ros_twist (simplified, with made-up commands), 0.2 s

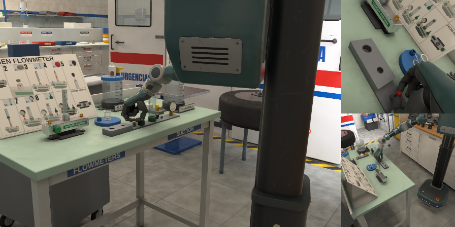R 483 -516 19, 0 1 -100, 99 16 0, 1, tips 17 34 106, 18 57 107, 6 43 71, -10 40 62, -21 40 56. Base. Camera -106 652 395, 34 -91 -25, -94 -35 2

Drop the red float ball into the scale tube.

twist: {linear: {x: 0.030, y: 0.031, z: 0.079}, angular: {x: 0.01, y: -0.01, z: -0.18}}
gripper: {position: 0.000}
thumb: {thumb_x: 0.000, thumb_y: 0.000, thumb_z: 0.000}
index: {index_x: 0.000, index_y: 0.000, index_z: 0.000}
middle: {middle_x: 0.000, middle_y: 0.000, middle_z: -0.009}
ring: {ring_x: 0.000, ring_y: 0.000, ring_z: 0.000}
little: {little_x: -0.001, little_y: 0.000, little_z: -0.008}
cmd_vel: {linear: {x: 0.000, y: 0.000}, angular: {z: 0.00}}
